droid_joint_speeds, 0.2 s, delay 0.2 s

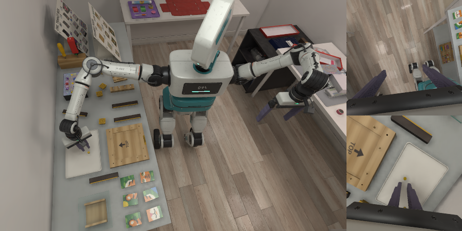R joints 8 105 -36 82 -69 66 -50, 313 -650 50, 0 0 -100, 53 -85 0, 20. L joints -18 140 49 88 139 -106 35, 378 276 425, 0 0 -100, 0 -100 0, 128. Torso joints 308. Base. Camera 756 -298 1121, -50 14 -85, 11 99 10

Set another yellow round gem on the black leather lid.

[-0.07, -0.16, 0.08, -0.05, -0.15, -0.02, 0.03, 0.82, 0.00, 0.00, 0.00, 0.00, 0.00, 0.00, 0.00, 0.00, 0.000, 0.000, 0.000, 0.00]
